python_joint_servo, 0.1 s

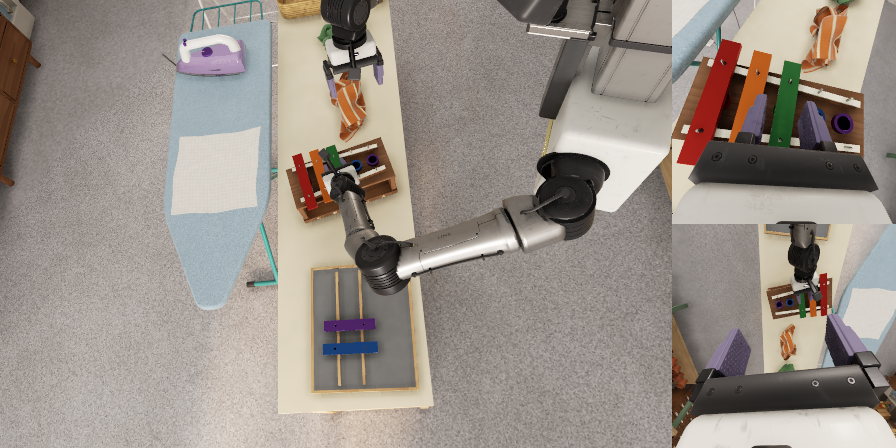R joints 108 9 -81 76 113 -93 127, 516 69 601, -6 25 -97, 82 57 10, 94. L joints 77 34 -114 85 25 -5 -122, 628 96 195, 52 -64 -56, -78 -63 -1, 41. Torso joints 493. Base. Camera 190 682 1483, 27 -30 -92, -93 -32 -17
right.servo_j([1.888, 0.150, -1.410, 1.326, 1.971, -1.615, 2.212])
right.gripper.move(0.094)
left.servo_j([1.348, 0.587, -1.990, 1.477, 0.431, -0.089, -2.126])
left.gripper.move(0.041)
torso.move(0.493)
base.move(0.000, 0.000, 0.000)

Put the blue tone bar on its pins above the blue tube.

left.servo_j([1.251, 0.730, -1.850, 1.612, 0.352, -0.229, -2.111])
left.gripper.move(0.050)
